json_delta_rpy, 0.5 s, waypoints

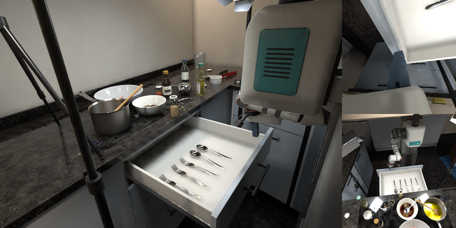R 157 -278 153, -14 -22 -97, 99 -3 -14, 0. Camera -32 482 598, 59 -68 -42, -77 -63 -7

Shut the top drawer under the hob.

{"arm": {"position": {"x": -67.8, "y": 32.5, "z": -44.0}, "rotation": {"roll": 7.7, "pitch": -2.0, "yaw": -0.3}}}
